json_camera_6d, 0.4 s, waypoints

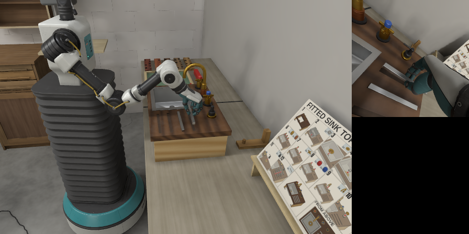R 73 -22 1135, -2 84 54, 99 -6 12, 7, tips 15 34 124, 23 56 125, 5 56 125, -10 43 56, -22 42 51. Base. Camera 786, 1 -84 -54
{"arm": {"position": [0.073, -0.022, 1.135], "rotation": [-0.130, -0.535, 0.835, 0.991, -0.055, 0.118], "gripper": 0.007, "thumb": [0.015, 0.034, 0.124], "index": [0.023, 0.056, 0.125], "middle": [0.005, 0.056, 0.125], "ring": [-0.010, 0.043, 0.056], "little": [-0.022, 0.042, 0.051]}, "base": [0.000, 0.000, 0.000]}

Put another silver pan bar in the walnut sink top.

{"arm": {"position": [0.073, -0.006, 1.145], "rotation": [-0.129, -0.536, 0.834, 0.992, -0.057, 0.116], "gripper": 0.000, "thumb": [0.017, 0.053, 0.117], "index": [0.021, 0.046, 0.121], "middle": [0.006, 0.046, 0.120], "ring": [-0.010, 0.043, 0.056], "little": [-0.022, 0.042, 0.051]}, "base": [0.000, 0.000, 0.000]}
